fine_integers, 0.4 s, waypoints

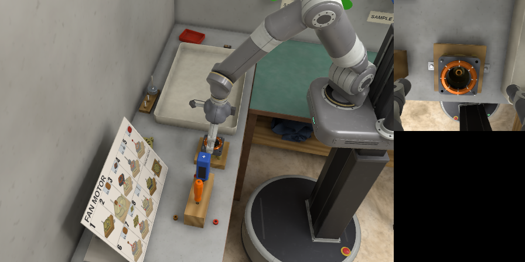R 507 48 135, 3 -1 -100, -17 -99 0, 149, tips 0 -87 176, 30 124 157, 0 85 179, -30 124 158. Camera 572 1062 1255, 0 -67 -74, -100 -4 3
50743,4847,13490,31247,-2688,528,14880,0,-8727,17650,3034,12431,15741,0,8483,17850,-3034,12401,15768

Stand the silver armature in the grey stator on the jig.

52776,2023,16318,30940,-2795,2449,11660,0,-7303,17623,3034,12480,15713,0,6475,17824,-3034,12491,15708
